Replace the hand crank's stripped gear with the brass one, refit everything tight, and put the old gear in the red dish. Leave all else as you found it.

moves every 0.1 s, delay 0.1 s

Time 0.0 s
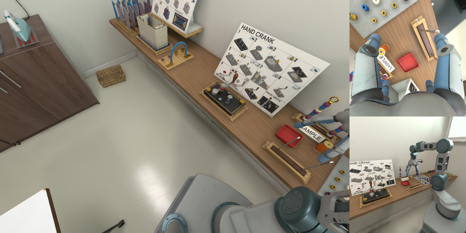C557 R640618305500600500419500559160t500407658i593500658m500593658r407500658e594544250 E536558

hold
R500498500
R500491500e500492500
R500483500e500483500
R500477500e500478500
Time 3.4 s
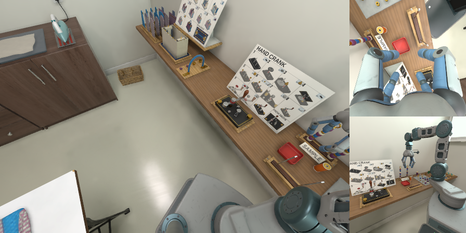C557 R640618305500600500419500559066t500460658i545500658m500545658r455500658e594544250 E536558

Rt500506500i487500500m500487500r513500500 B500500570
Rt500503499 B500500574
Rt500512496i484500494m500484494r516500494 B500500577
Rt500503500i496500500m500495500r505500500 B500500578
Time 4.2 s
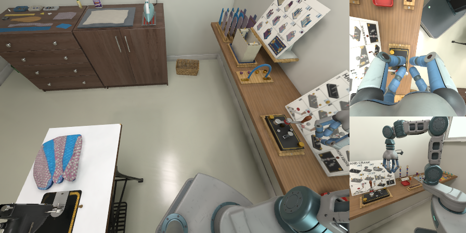C557 R640618306500600500419500559020t500480655i519500654m500519654r481500654e593544252 E536558

Rm500504502r496500502 B500500562
B500500555
B500500547
R501500499 B500500538
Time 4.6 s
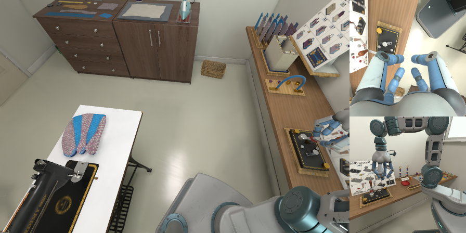C557 R640618306500600500419500559033t500474657i525500657m500526657r475500657e594544250 E536558

B500500529
B500500519
B500500509
R501500499 B506500502
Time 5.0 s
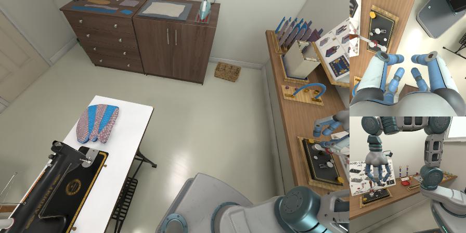C557 R640618305500600500419500559033t500474657i525500657m500526658r474500658e594544250 E536558

B520500499
B534500499
B543500499
B545500499
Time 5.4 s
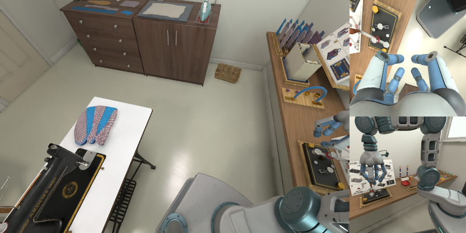C557 R640618305500600500419500559033t500474657i525500657m500526658r474500658e594544250 E536558

B539500499
B525500500
B510500498
B501500489
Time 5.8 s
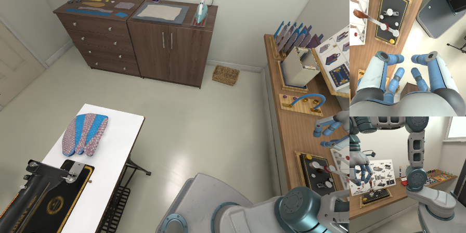C557 R640618305500600500419500559033t500474657i525500657m500526658r474500658e594544250 E536558

B499500475
B500500459
R501500499 B500500446
B500500437
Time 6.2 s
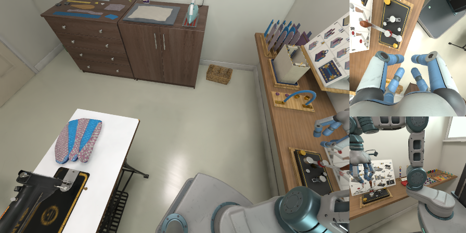C557 R640618305500600500419500559033t500474657i525500657m500526658r474500658e594544250 E536558

B500500433
B499500432
B499500435
R500500499 B500500441
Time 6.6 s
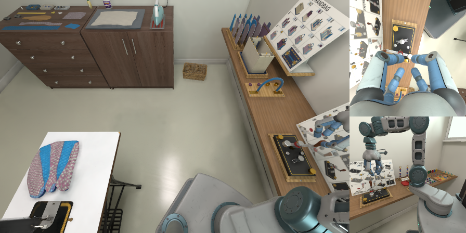C557 R640618305500600500419500559033t500474657i525500657m500526658r474500658e594544249 E536558

B500500451
R500500501 B500500463
B500500478
R499500501
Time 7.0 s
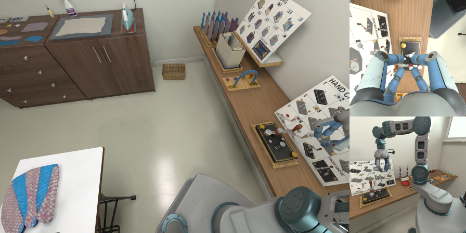C557 R640618305500600500419500559033t500474657i525500657m500526658r474500658e594544250 E536558

R499500502
R499500501
hold
hold
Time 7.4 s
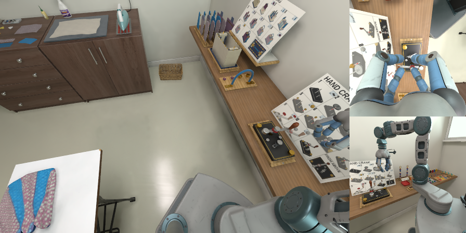C557 R640618305500600500419500559033t500474657i525500657m500526658r474500658e594544250 E536558

hold
E491498
E469495
E439490
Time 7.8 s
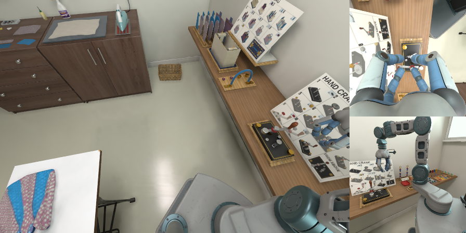C557 R638618308500600500418500557033t500474657i525500657m500526658r474500658e594544252 E535557

E408485
E381481
E361478
E350476
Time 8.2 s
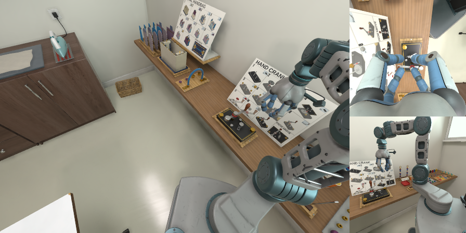C553 R598619357500600500402500520033t500474657i525500657m500526658r474500658e579545288 E511554

E349476
E358477
E377480
E403484
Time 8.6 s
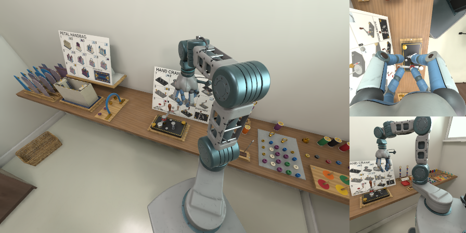C547 R503620390500600500410500456033t500474657i525500657m500526658r474500658e531546324 E473548

E436490
hold
hold
hold
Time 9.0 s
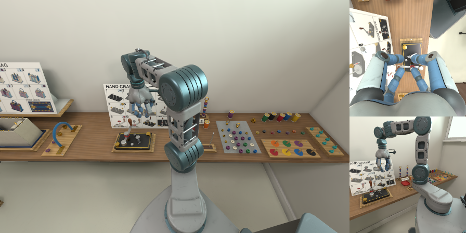C544 R460621384500600500426500433033t500474657i525500657m500526658r474500658e504547328 E457545

hold
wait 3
R488500499500517500500
R475501498500535500500
R466502497500545500500
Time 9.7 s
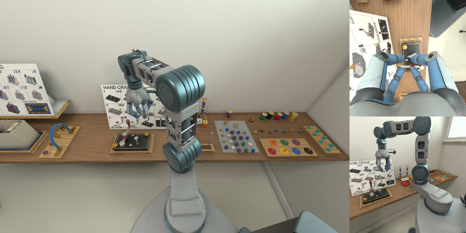C544 R456621384500600500421500439033t500474657i525500657m500526658r474500658e502547328 E457545

R464502496500550500500
R464502496500553500500
R463504496500553500500
R465506497500550500500
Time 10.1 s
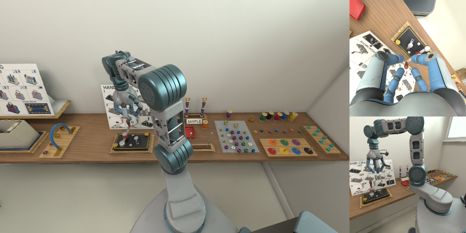C544 R442622382500600500400500507033t500474657i525500657m500526658r474500658e490548330 E457545

R469507497500545500500
R478508498501533500500
R487508499501519501500
R495506499500508501500
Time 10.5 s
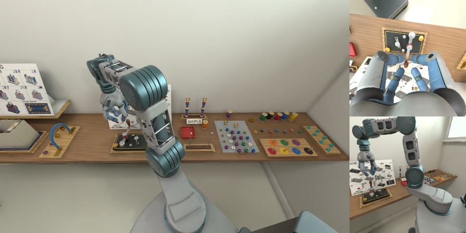C544 R430624381501600499421501562033t500474657i525500657m500526658r474500658e479549331 E457545

hold
hold
hold
hold
